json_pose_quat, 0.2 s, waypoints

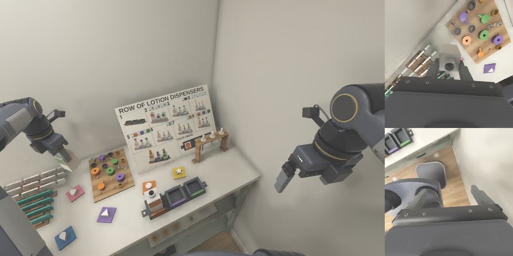R 218 -308 312, 0 0 -100, 0 -100 0, 110. L 544 402 148, 0 0 -100, -49 -87 0, 45. Base. Camera 53 -14 697, 71 -13 -69, -17 -98 0
{"right": {"position": [0.218, -0.308, 0.312], "rotation": [0.000, -1.000, 0.001, 0.001], "gripper": 0.110}, "left": {"position": [0.544, 0.402, 0.148], "rotation": [0.000, 0.967, -0.255, 0.000], "gripper": 0.045}, "base": [0.000, 0.000, 0.000]}

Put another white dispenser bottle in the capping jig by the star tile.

{"right": {"position": [0.219, -0.308, 0.312], "rotation": [0.001, -1.000, 0.001, 0.000]}, "left": {"position": [0.534, 0.370, 0.188], "rotation": [0.001, 0.974, -0.228, -0.001], "gripper": 0.041}}
